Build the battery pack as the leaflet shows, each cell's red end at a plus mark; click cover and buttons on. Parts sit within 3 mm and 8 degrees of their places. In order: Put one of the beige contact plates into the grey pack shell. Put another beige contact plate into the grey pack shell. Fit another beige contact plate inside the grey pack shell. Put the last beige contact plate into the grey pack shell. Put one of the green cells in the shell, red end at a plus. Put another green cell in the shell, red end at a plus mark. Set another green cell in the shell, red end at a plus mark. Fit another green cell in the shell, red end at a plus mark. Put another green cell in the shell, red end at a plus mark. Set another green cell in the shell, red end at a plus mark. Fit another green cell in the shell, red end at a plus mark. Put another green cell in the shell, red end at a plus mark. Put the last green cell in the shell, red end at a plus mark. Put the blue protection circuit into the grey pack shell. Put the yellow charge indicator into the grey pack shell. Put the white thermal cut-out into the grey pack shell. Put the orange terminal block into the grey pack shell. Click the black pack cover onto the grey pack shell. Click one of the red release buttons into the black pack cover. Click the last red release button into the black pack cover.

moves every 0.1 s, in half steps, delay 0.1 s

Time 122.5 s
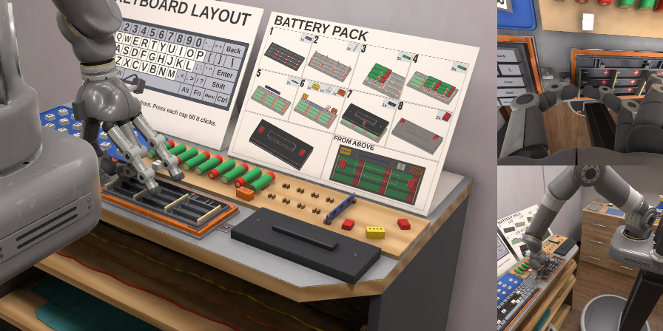C525 R445634527512599494582487444012t500481658i530620661m500516660r470620661e412489476

R542494609494500494500m500501500r500504497
R547502617494500492500
R542502609496500492500i500501499
R536500585498500494500
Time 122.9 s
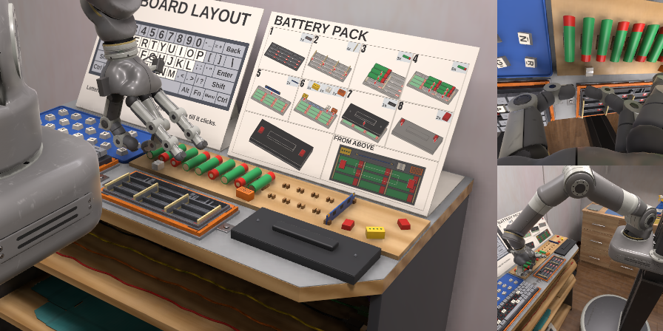C525 R454633550516598489581480445014t500480658i530624658m500518660r470625657e417506486

R525500559
R513500536500500498500
hold
R500500502
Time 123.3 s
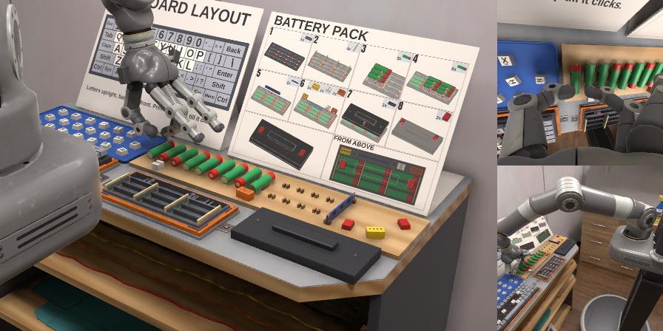C525 R459633561519597487580477445015t500480658i530624657m500518660r470625657e420515489

hold
hold
R500508500502500502500
R498518500502500504500
